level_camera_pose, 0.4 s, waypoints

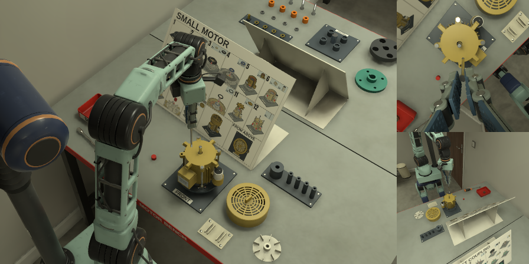R -11 1128 935, 2 100 0, 30 0 -96, 9. Base. Camera 1458, 1 78 62, 100 -1 0
R497782484502600500530500404009 B500500500

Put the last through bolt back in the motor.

R490784485500600500536500407000
